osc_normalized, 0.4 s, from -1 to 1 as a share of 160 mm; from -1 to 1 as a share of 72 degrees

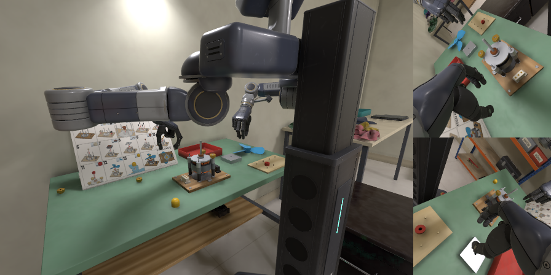R 319 -193 151, 0 0 -100, -34 94 0, 40, tips 15 19 124, 24 74 125, 6 74 125, -10 41 66, -21 39 59. L 406 168 148, 5 6 -100, 18 98 7, 47, tips 15 -16 125, 24 -78 125, 6 -78 125, -10 -41 66, -21 -39 59. Base. Camera -312 503 388, 78 -58 -26, -60 -80 -2

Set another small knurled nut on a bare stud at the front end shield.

[0.000, 0.000, 0.000, 0.000, 0.000, 0.000, 0.18, 0.000, 0.000, 0.000, 0.000, 0.000, 0.000, 0.000, 0.000, 0.000, 0.000, 0.000, 0.000, 0.000, 0.000, 0.000, 0.210, 0.537, -0.048, -0.016, 0.003, 0.216, 0.02, 0.000, 0.000, 0.000, 0.000, 0.000, 0.000, 0.000, 0.000, 0.000, 0.000, 0.000, 0.000, 0.000, 0.000, 0.000, 0.000, 0.000, 0.000]
